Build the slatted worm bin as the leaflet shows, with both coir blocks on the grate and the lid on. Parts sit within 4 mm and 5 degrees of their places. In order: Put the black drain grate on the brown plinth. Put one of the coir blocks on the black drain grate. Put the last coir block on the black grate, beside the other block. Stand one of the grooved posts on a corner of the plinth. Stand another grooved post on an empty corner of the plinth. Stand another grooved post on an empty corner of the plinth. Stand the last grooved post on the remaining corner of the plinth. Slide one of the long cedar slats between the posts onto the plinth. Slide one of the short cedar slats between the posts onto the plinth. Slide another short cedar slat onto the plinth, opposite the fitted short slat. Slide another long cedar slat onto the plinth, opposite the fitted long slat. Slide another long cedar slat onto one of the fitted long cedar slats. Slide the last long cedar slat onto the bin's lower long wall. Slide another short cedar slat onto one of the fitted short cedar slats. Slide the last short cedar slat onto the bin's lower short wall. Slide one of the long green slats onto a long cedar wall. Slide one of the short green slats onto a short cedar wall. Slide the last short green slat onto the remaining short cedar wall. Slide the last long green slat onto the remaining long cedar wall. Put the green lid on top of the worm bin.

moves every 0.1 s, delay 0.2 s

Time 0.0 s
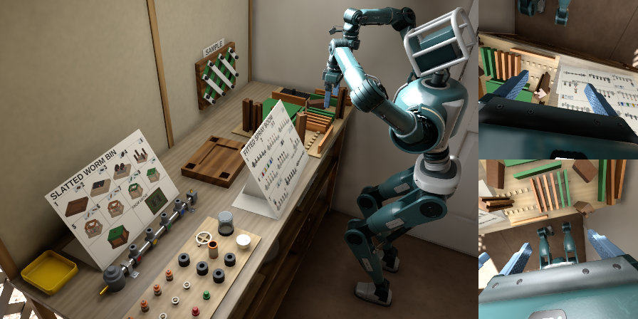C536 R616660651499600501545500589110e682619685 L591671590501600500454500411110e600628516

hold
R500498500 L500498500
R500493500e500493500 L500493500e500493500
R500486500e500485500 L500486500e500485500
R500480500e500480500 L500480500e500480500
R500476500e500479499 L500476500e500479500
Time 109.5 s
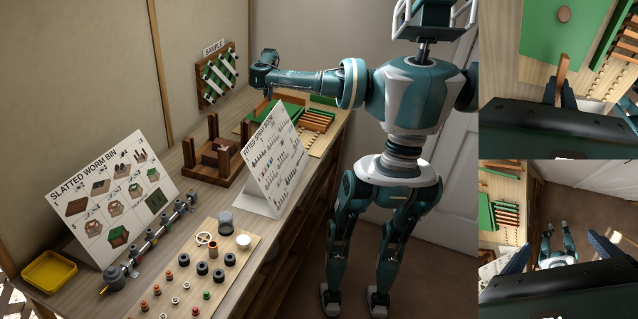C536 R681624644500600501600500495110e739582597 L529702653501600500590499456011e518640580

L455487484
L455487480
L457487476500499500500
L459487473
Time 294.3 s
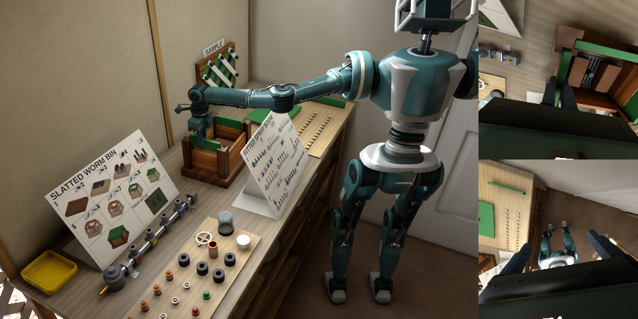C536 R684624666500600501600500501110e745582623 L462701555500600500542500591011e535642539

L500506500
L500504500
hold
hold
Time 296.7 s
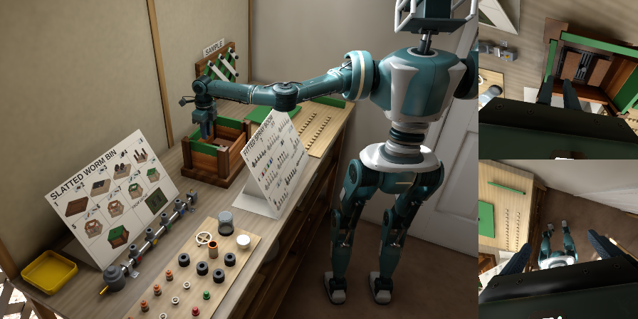C536 R684624666500600501600500501110e745582623 L467694561500600500542500591020e537639536

L534502538
L534502538
L534502538e500502500
L535502538500501499500e498504503
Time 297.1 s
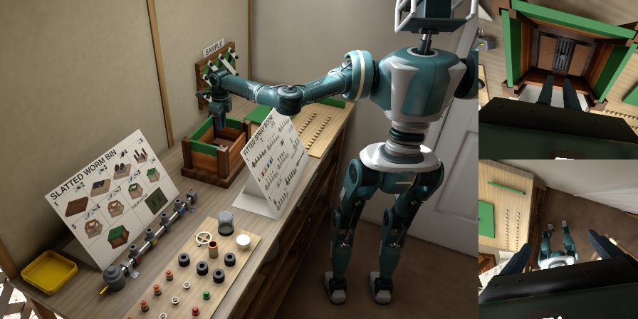C536 R684624666500600501600500501110e745582623 L481694577499600500543500590020e540640531

L534502538e495502507
L533502538e493500510
L534502538e492500512
L534502539e490501516
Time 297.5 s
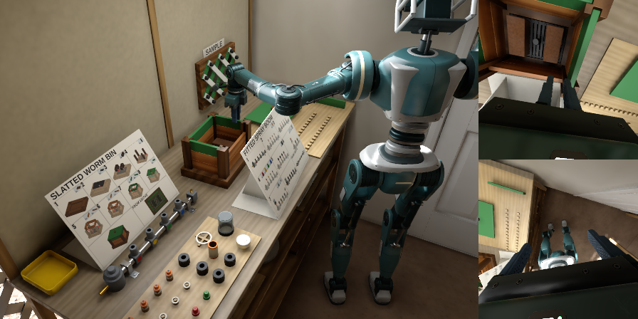C536 R684624666500600501600500501110e745582623 L496695594500600500544500590020e540640532

L534503538e489502519
L533505537
L534506538501501500500
L534507537
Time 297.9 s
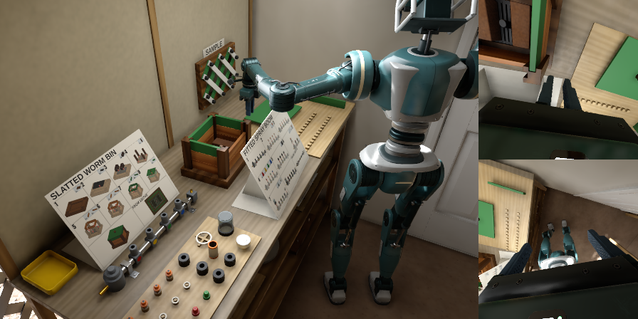C536 R684624666500600501600500501110e745582623 L511696611500600500544500590020e535641538

L533507537500501499500
L533507537
L533507538e490503537
L534507538
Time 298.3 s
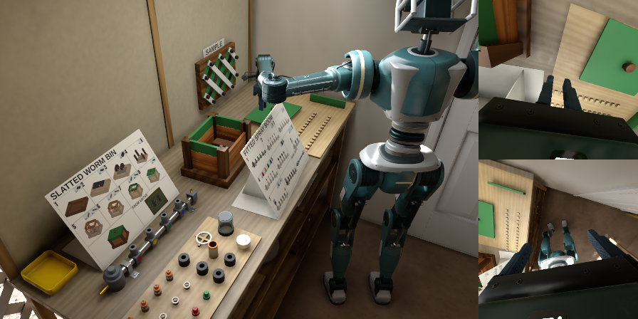C536 R684624666500600501600500501110e745581623 L526699627501600499545500589020e530640550

L534506537501501500500
L534506537
L533507537
L533507537
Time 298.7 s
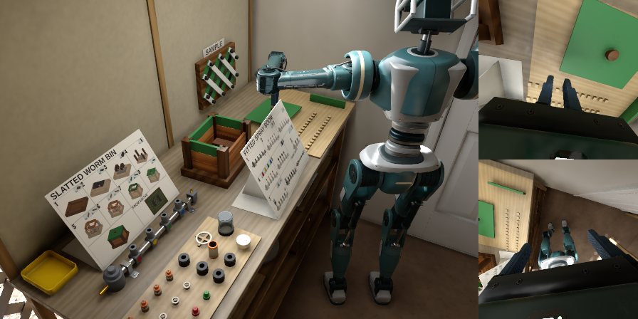C536 R684624666500600501600500501110e745582623 L541702644501600500545500589020e525640568

L533507538500501500500
L534507538
L534507537
L534506538
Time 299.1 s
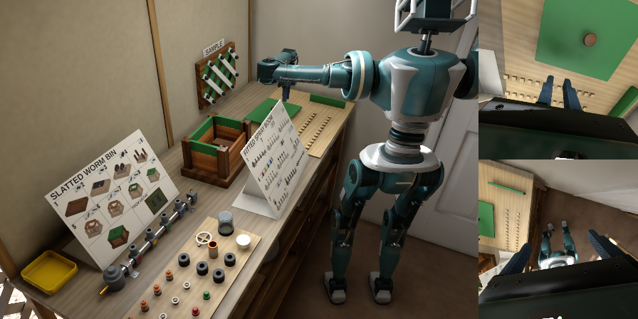C536 R684624666500600501600500501110e745582623 L555705660501600499546500589020e526639589

L534507538e519500547
L534507537501501500500e522498545
L533506537e525502542
L533506537e527505539
